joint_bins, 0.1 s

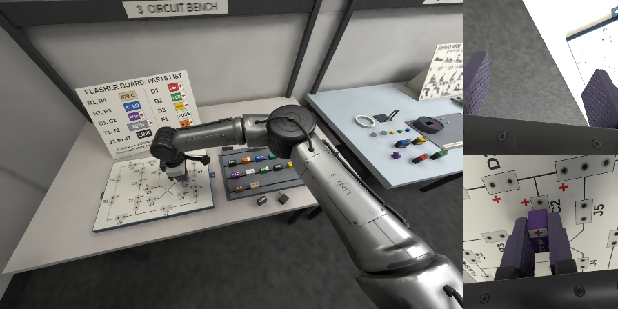R joints 95 10 -105 77 98 -78 -11, 571 11 51, 0 0 -100, -97 23 0, 17. L joints 116 62 -99 85 101 -105 64, 525 452 264, 0 0 -100, 64 -77 0, 94. Torso joints 226. Base. Head -25 52. Camera 228 -32 549, 56 -26 -79, -42 -91 0

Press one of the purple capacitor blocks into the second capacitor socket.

128 128 128 128 128 128 128 1 128 128 128 128 128 128 128 255 128 128 128 128 128 128
